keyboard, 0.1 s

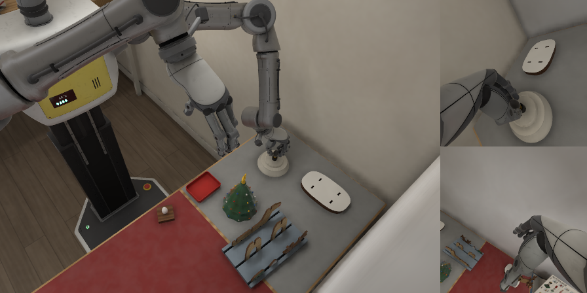R -9 461 418, 0 100 0, 67 0 -74, 104, tips 9 -10 133, 25 112 135, 7 113 135, -11 113 131. L 249 1028 784, 0 100 0, -99 0 -11, 20, tips 16 -33 134, 25 -69 136, 6 -69 135, -11 -69 132. Base. Camera 1111, 2 78 62, 100 -2 0

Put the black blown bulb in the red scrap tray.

L> d1 x19 index 0 1 0 middle 0 1 0 ring 0 1 0
